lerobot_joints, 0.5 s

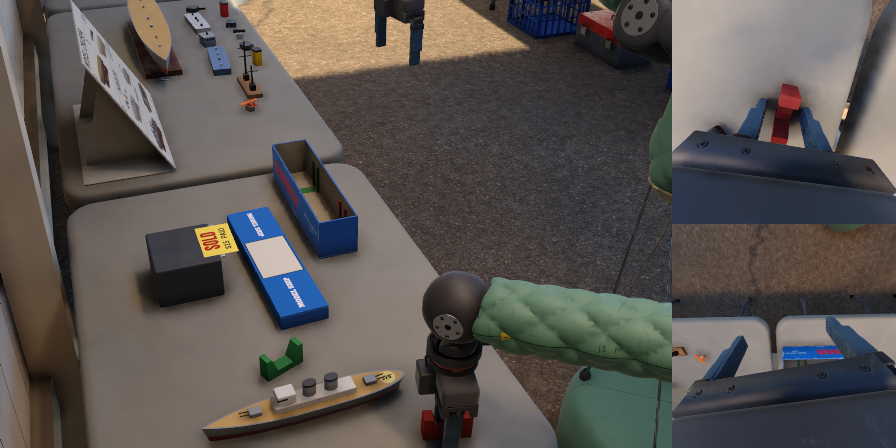R joints 25 118 -24 129 112 -77 25, 466 -553 253, 0 0 -100, 0 100 0, 110. L joints 86 36 -95 91 87 -83 30, 847 138 15, -1 0 -100, 44 90 0, 46. Torso joints 519. Camera 1358 709 836, -43 -72 -55, -86 51 0
{"right_j1.pos": 24.9, "right_j2.pos": 118.1, "right_j3.pos": -23.6, "right_j4.pos": 129.3, "right_j5.pos": 112.3, "right_j6.pos": -77.0, "right_j7.pos": 25.1, "right_grip.pos": 100, "left_j1.pos": 86.0, "left_j2.pos": 35.6, "left_j3.pos": -94.8, "left_j4.pos": 90.8, "left_j5.pos": 86.7, "left_j6.pos": -82.6, "left_j7.pos": 29.6, "left_grip.pos": 42, "t1.pos": 519.0}

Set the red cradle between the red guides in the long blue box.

{"right_j1.pos": 24.9, "right_j2.pos": 118.1, "right_j3.pos": -23.6, "right_j4.pos": 129.3, "right_j5.pos": 112.3, "right_j6.pos": -77.1, "right_j7.pos": 25.1, "right_grip.pos": 100, "left_j1.pos": 86.2, "left_j2.pos": 35.5, "left_j3.pos": -95.0, "left_j4.pos": 90.8, "left_j5.pos": 86.3, "left_j6.pos": -82.8, "left_j7.pos": 29.9, "left_grip.pos": 14, "t1.pos": 519.0}
